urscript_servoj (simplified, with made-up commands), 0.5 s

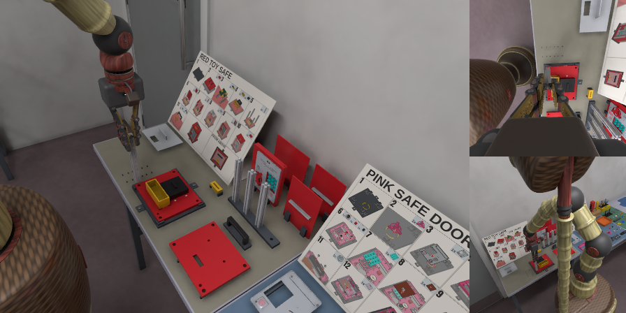R joints -20 -11 40 111 0 39 -71, 407 138 986, 0 0 -100, 100 0 0, 15. Torso joints 234. Base. Camera 207 -564 1514, 48 60 -63, 81 -58 7
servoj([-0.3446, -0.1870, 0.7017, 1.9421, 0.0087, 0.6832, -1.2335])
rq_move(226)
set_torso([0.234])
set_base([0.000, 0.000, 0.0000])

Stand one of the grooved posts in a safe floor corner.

servoj([-0.3488, -0.1853, 0.7041, 1.9425, 0.0043, 0.6787, -1.2177])
rq_move(255)
set_base([0.000, 0.000, 0.0002])
